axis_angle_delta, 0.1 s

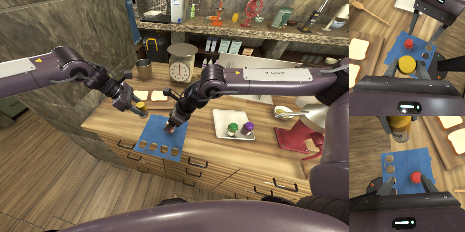R 473 -26 135, 21 45 -87, 91 -41 1, 75. L 520 89 183, -1 -58 -82, -100 0 1, 49. Base. Camera 133 -8 586, 63 -8 -77, -12 -99 0

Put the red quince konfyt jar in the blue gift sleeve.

right position: -3.3 0.6 1.8; rotation: 0.82 -0.36 -0.43 5.7
left position: 0.4 -2.6 -0.5; rotation: -0.01 0.00 -1.00 6.5; gripper: 3.9
base: 0.0 0.0 0.0
